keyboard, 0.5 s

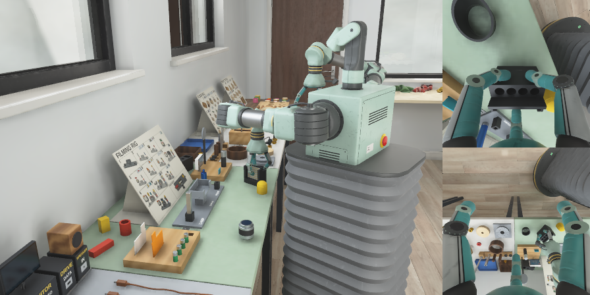R 413 352 1719, -1 100 0, -68 0 -73, 142, tips 0 -82 147, 71 41 147, -71 41 147. L 148 615 1598, 0 100 0, 97 0 -25, 37, tips 0 27 145, 20 -8 144, -28 -15 146. Base. Camera 670, -1 30 95, 100 2 0

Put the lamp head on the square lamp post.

L> r21 w1 x20 thumb 0 -2 0 index -2 -3 1 middle 3 2 -2
